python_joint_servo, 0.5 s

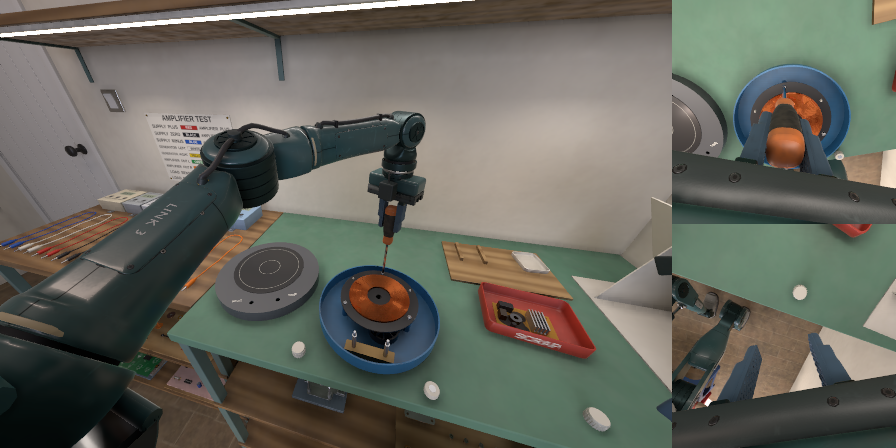R joints 94 72 -79 120 -81 103 10, 367 -310 175, -1 -1 -100, 64 -77 0, 54. L joints 107 8 -101 50 108 -94 21, 586 74 209, 0 1 -100, -33 -94 -1, 29. Torso joints 330. Base. Camera 113 32 482, 80 30 -51, 35 -94 0
right.servo_j([1.646, 1.258, -1.384, 2.101, -1.415, 1.792, 0.172])
right.gripper.move(0.054)
left.servo_j([1.861, 0.143, -1.767, 0.873, 1.884, -1.645, 0.371])
left.gripper.move(0.029)
torso.move(0.330)
base.move(0.000, 0.000, 0.000)

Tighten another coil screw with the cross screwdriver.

right.servo_j([1.649, 1.255, -1.382, 2.097, -1.412, 1.797, 0.172])
left.servo_j([1.835, 0.144, -1.717, 0.854, 1.836, -1.666, -0.828])
left.gripper.move(0.000)
torso.move(0.328)
